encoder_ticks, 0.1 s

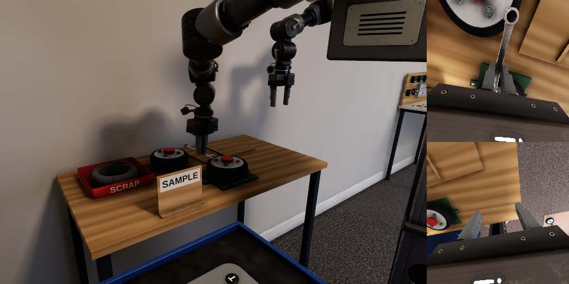R joints 95 44 -116 118 -68 -7 -3, 440 -300 1066, 0 0 -100, -26 -96 0, 70. L joints 71 -2 -106 52 -64 -10 136, 574 50 920, 8 1 -100, -16 -99 -2, 13. Torso joints 945. Base. Camera -46 770 1255, 59 -75 -30, -79 -62 1
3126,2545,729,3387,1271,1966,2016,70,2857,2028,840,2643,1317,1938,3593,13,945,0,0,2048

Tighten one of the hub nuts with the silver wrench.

3126,2545,729,3389,1271,1965,2017,70,2854,2042,848,2684,1314,1917,3615,0,945,0,0,2048
